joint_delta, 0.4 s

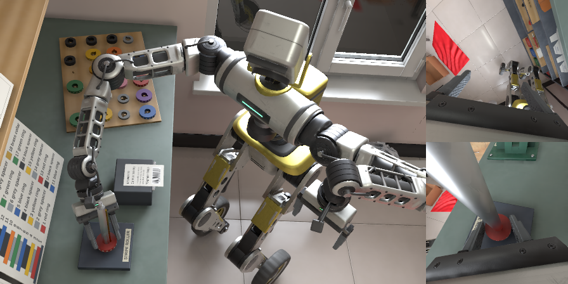R joints 86 35 -106 75 -51 38 -55, 572 -77 46, 22 67 -71, 95 -31 0, 54. L joints 12 105 23 126 124 -109 43, 260 337 285, 0 0 -100, 0 -100 0, 110. Torso joints 353. Base. Camera 914 493 1323, -49 -38 -78, -69 71 9

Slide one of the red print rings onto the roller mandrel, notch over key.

R500500501500501502499511 B500500500
